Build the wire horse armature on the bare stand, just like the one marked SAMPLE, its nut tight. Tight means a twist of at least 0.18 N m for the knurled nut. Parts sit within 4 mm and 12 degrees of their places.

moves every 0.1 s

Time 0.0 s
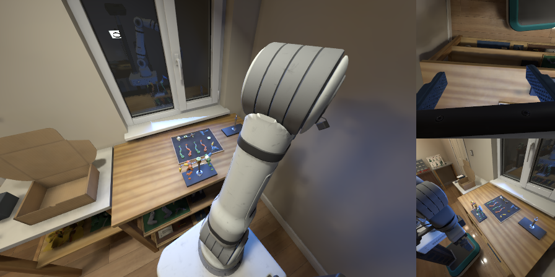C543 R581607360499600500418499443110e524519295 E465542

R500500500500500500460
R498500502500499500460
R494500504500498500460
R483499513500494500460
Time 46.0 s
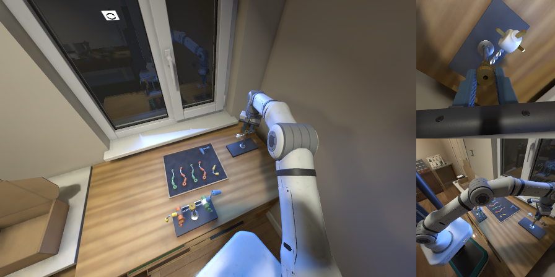C548 R556648401500600500415500552026e552569311 E552547

R499500499500559501500
R499500499500560501500
R499500499500560500500
R499500499500559500500
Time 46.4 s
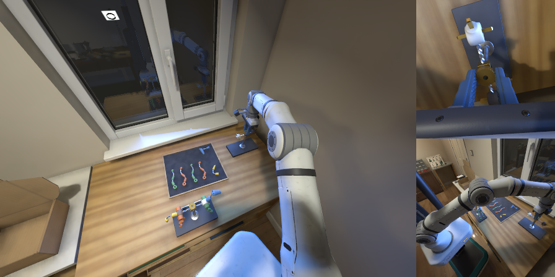C548 R556648401500600500488500599026e552569311 E552547

R499500500500559501500
R499500500500559501500
R499500500500559500500
R499500500500559500500
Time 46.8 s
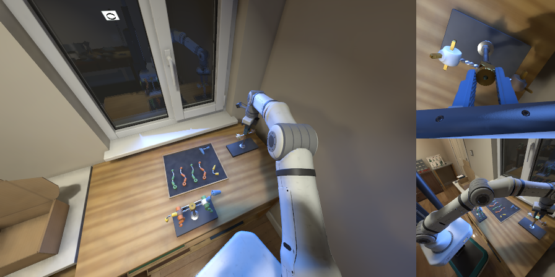C548 R556648401500600499570501572026e552569311 E552547

R499500500500559500500
R499500500500546500500
R499500500500522500500
hold
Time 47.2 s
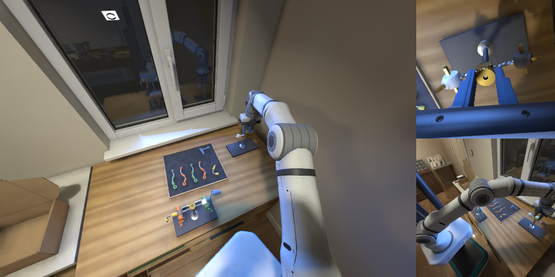C548 R556648401500600499599500516026e552569311 E552547

hold
R499500500500500500510
R499500500500500500508
hold
R500500500
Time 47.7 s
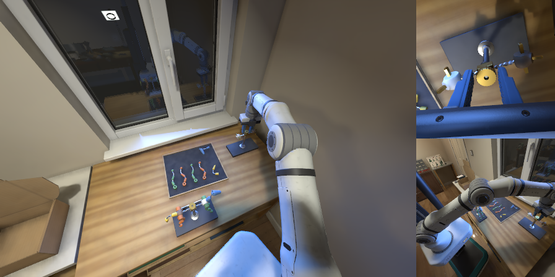C548 R556648401500600499599500515035e552569311 E552547

R501500500500496500500
R501500500500477500500
R500500500500456500500
R500499499500446500500
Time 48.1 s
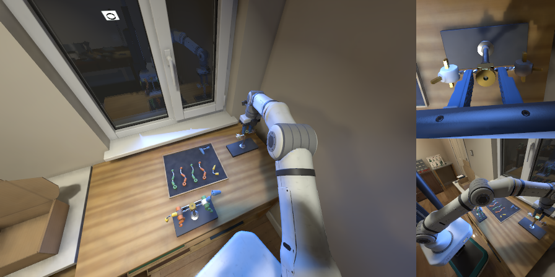C548 R556649401500600499588501548034e552569311 E552547

R500499499500445500500
R500499500500445500500
R500500500500444500500
R500500500500444500500
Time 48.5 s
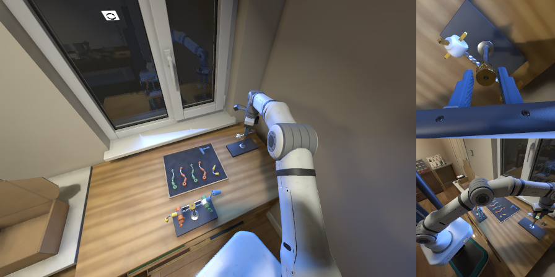C548 R556648401500600499523501597034e552569311 E552547

R500500500500445500500
R500500500500445500500
R500500500500445500500
R500500499500445500500
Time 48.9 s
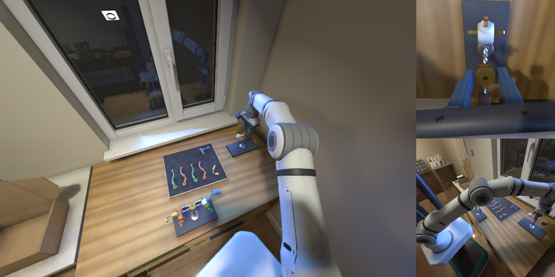C548 R556648401500600500443500582034e552569311 E552547

R500500499500445500500
R500500500500445500500
R500500500500444500500
R500500500500444499500
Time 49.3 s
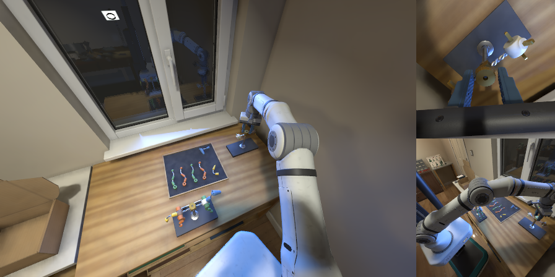C548 R556649401499600500401499513034e552569311 E552547

R500499500500445499500
R499499500500445500500
R500500500500445500500
R500500500500445500500
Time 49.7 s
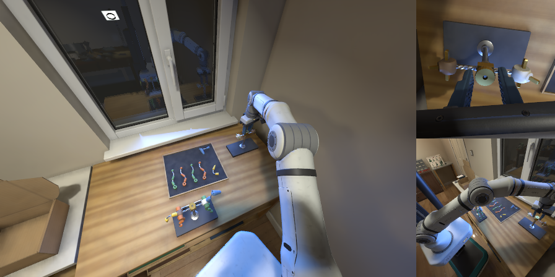C548 R556648401499600500424499435034e552569311 E552547

R500500499500445499500
R500500499500444499500
R500499500500444500500
R500500500500445500500
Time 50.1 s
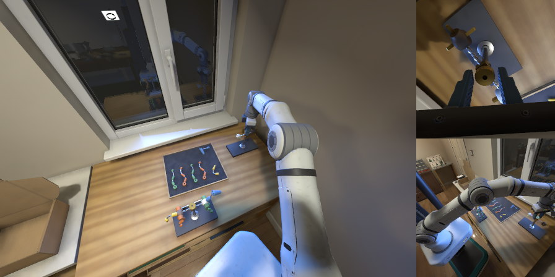C548 R556648401499600500498500400034e552569311 E552547

R500500500500445500500
R499499500500445500500
R500500500500445500500
R500500500500445500500
